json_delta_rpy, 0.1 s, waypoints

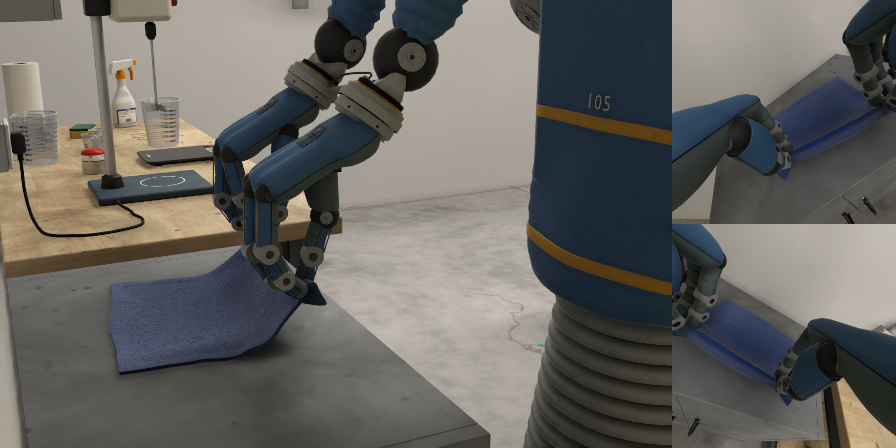R 663 -164 91, 1 -1 -100, 99 -12 1, 0, tips 26 59 199, 37 84 201, 7 83 199, -22 81 194. L 693 69 91, 2 0 -100, -99 12 -2, 0, tips 27 -61 199, 38 -86 201, 7 -83 199, -22 -81 194. Camera 1041 1042 457, -37 -88 -28, -92 39 -2

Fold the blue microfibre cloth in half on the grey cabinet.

{"right": {"position": {"x": -5.7, "y": 0.5, "z": 15.0}, "rotation": {"roll": 0.1, "pitch": 0.9, "yaw": 0.6}, "thumb": {"thumb_x": 0.9, "thumb_y": 14.9, "thumb_z": -4.3}, "index": {"index_x": -0.4, "index_y": -9.2, "index_z": -3.7}, "middle": {"middle_x": 0.2, "middle_y": -2.0, "middle_z": -1.0}, "ring": {"ring_x": 0.0, "ring_y": -0.1, "ring_z": 0.0}}, "left": {"position": {"x": -5.7, "y": 0.1, "z": 14.9}, "rotation": {"roll": 0.0, "pitch": 0.9, "yaw": 0.5}, "thumb": {"thumb_x": 0.5, "thumb_y": -15.5, "thumb_z": -4.7}, "index": {"index_x": -1.0, "index_y": 11.3, "index_z": -4.0}, "middle": {"middle_x": 0.1, "middle_y": 1.9, "middle_z": -0.9}, "ring": {"ring_x": 0.0, "ring_y": 0.1, "ring_z": 0.0}}}
